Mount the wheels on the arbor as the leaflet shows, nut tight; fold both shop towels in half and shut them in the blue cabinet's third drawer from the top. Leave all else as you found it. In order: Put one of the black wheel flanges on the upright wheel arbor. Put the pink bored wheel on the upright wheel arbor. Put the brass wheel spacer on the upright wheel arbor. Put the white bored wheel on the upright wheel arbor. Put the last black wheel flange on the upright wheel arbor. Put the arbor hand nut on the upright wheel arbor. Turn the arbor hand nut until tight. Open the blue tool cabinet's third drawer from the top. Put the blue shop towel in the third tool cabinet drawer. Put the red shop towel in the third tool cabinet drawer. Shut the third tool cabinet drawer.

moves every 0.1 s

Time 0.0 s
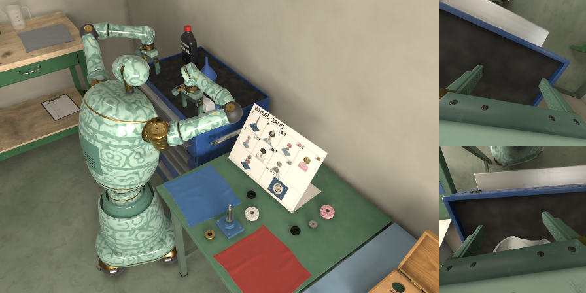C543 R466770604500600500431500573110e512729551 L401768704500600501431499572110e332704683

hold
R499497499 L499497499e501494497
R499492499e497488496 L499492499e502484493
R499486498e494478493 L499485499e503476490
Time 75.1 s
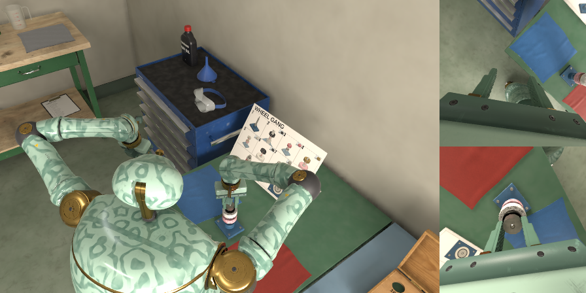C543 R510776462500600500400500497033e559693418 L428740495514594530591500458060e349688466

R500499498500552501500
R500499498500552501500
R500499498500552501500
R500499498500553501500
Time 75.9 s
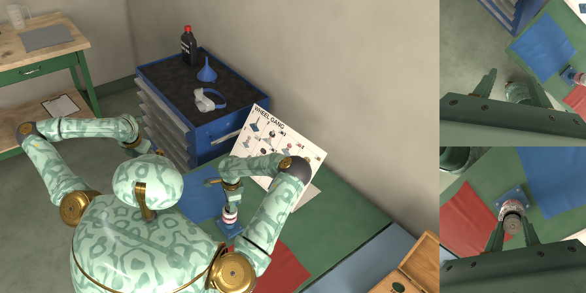C543 R511776462501600500477501597033e551680419 L428740495514594530591500458060e349688466

hold
hold
R499499499500492500510
R499499499500481500500
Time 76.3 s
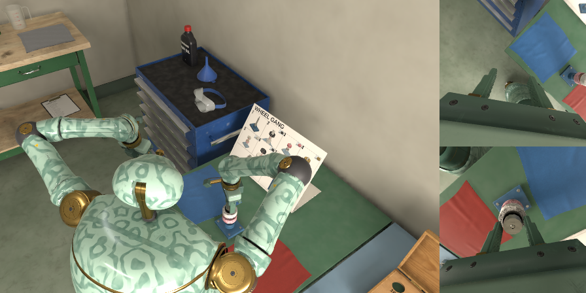C543 R510776462501600499470501595043e551680419 L428740494514594530591500458060e349688466

R499500499500466501500
R500500499500453501500
R501500499500447500500e511515498
R500500500501446499500
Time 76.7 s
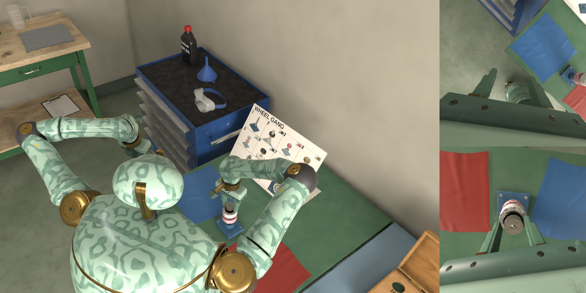C543 R510776461500600500414500551043e556686418 L428740494514594530591500458060e348688466

R499499500500446500500
R500500499500447500500
R501500499500447500500
R500500499500446499500
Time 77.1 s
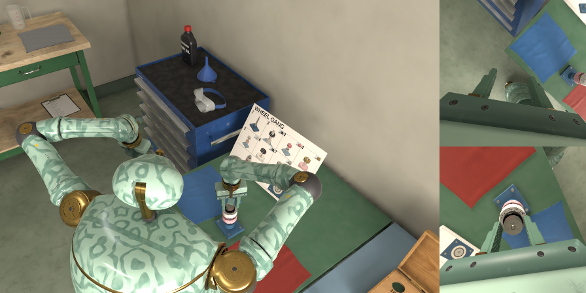C543 R510776461500600500402500482043e560694417 L428740494514594530591500458060e348688466

R499500500500447499500
R499500500500447500500
R500499500500446500500
R501500499501446500500
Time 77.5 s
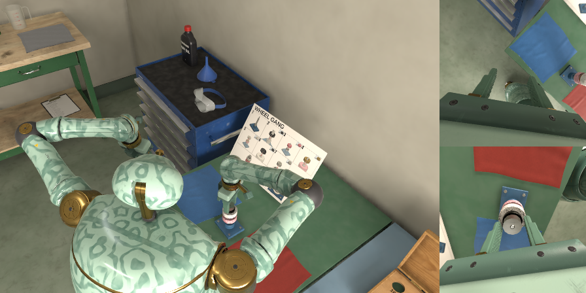C543 R510776462500600499447499415043e562701417 L428740494514594530591500458060e348688466

R500500499501447500500
R500500499500447499500
R500500500500447499500
R500500500500446500500
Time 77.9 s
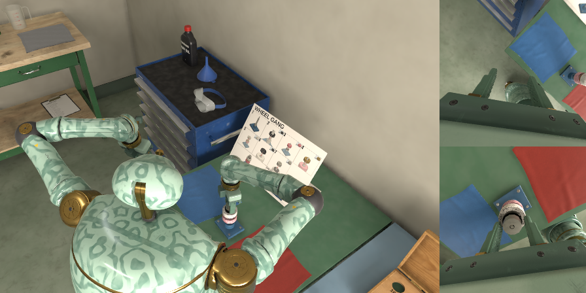C543 R510776462500600499537500407043e564708416 L428740494514594530591500458060e348688466

R500500499501447500500
R500500499501447500500
R500499500500446499500
R500499500500447499500
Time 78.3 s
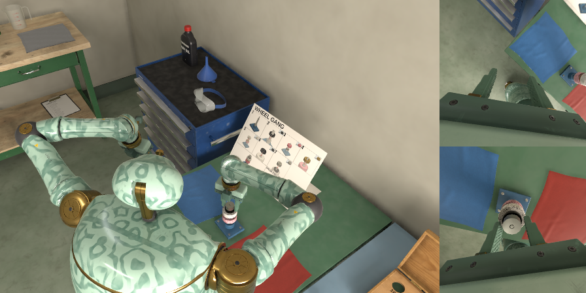C543 R510776462500600500593500464043e564714415 L428740494514594530591500458060e348688466

R499500499501447500500
R500500499501446500500
R500500500500446500500
R499500500500448500500
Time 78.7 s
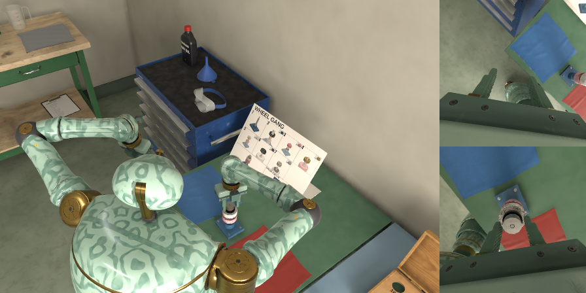C543 R510776462500600500590500544043e564721415 L428740494514594530591500458060e348688466

R499500500500459500500
R500500499500471500500
R500500499500485500500
R500499500501495500500
